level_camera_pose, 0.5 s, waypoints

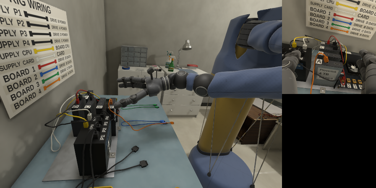R -71 221 498, -96 26 -5, -9 -15 98, 152, tips 0 -87 178, 15 89 179, -15 89 178. Base. Camera 1231, 3 41 91, 100 -7 0
R482555375404526495491485598152t500500500i500500500m500500500 B500500500

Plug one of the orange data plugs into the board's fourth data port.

R483554374407537494487485598136t500507499i500489500m500490500
